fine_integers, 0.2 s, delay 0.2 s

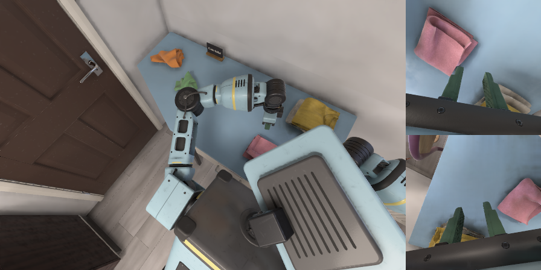R 475 -99 974, 9 10 -99, -70 72 1, 34. L 533 138 958, -3 -12 -99, 94 33 -6, 34. Base. Camera 109 86 1746, 25 30 -92, 58 -81 -10
47546,-9881,97367,-11366,28011,852,3377,53298,13774,95809,17868,25218,-1704,3437,0,0,0

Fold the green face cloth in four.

48307,-5920,96963,-9041,28850,711,3377,56162,13203,95978,21290,22332,-1435,3437,19,13,-1
